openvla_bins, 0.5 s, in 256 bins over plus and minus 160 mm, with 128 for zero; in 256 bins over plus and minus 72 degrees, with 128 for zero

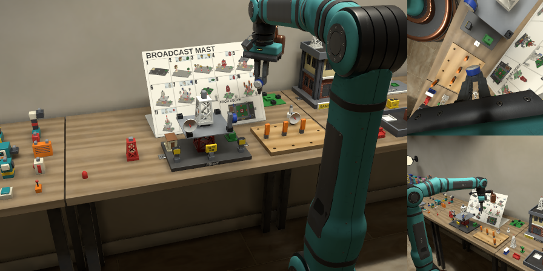R 183 -178 1350, 0 88 47, -88 -22 42, 13. Camera 707, 0 -88 -48

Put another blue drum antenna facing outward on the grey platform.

31 125 111 127 166 150 0
